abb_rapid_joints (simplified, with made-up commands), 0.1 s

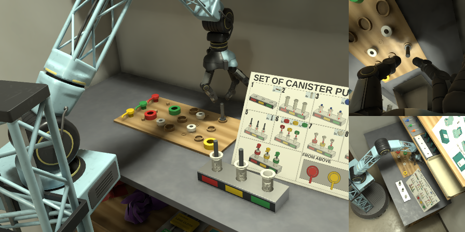R joints 30 36 11 98 -9 49 39, 698 -253 970, -2 0 -100, 60 -80 -1, 26, tips 0 -26 176, 30 125 157, 0 24 178, -30 122 159. Torso joints 504. Camera -602 -660 1637, 80 37 -48, 37 -92 -10
MoveAbsJ [29.6,35.6,11.2,97.5,-9.3,48.9,38.7], v10, fine, tool0;
g_MoveTo 26.5;
Set_thumb [0.0,-26.1,175.7];
Set_index [30.3,124.5,156.7];
Set_middle [0.0,23.7,177.9];
Set_ring [-30.3,122.4,159.1];
Set_torso [503.6];

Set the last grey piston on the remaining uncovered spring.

MoveAbsJ [29.6,35.9,11.1,97.1,-9.4,48.3,38.6], v50, fine, tool0;
g_MoveTo 26.2;
Set_thumb [0.0,-25.8,175.6];
Set_index [30.3,124.6,156.6];
Set_middle [0.0,23.8,177.8];
Set_ring [-30.3,125.8,155.7];
